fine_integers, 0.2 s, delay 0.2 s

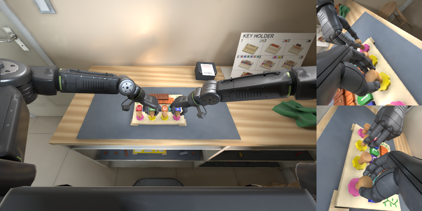R 443 -97 71, -1 0 -100, 38 92 -1, 20, tips 13 23 104, 21 56 105, 5 56 105, -8 36 47, -18 35 43. L 444 33 69, -1 0 -100, 2 100 0, 20, tips 14 -23 104, 20 -56 105, 5 -56 105, -9 -36 47, -18 -35 43. Base. Head 0 54. Camera 128 0 570, 59 0 -81, 0 -100 0
44328,-9686,7088,-6119,-30764,89,2007,1254,2332,10405,2051,5561,10495,469,5638,10496,-846,3618,4705,-1820,3470,4262,44387,3278,6935,-328,-31345,-30,2018,1368,-2320,10427,2029,-5562,10494,476,-5633,10523,-859,-3608,4688,-1825,-3489,4271,0,0,0,13,9413

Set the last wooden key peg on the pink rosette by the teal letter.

44323,-9669,6980,-16086,-26925,93,484,1472,3556,10095,1927,4900,10317,466,5151,10345,-865,3558,4668,-1766,3393,4326,44389,3224,6959,-10853,-29429,-3,466,1452,-3629,10026,1903,-4837,10295,524,-4944,10220,-871,-3632,4679,-1790,-3489,4263,11,-4,-4,15,9412
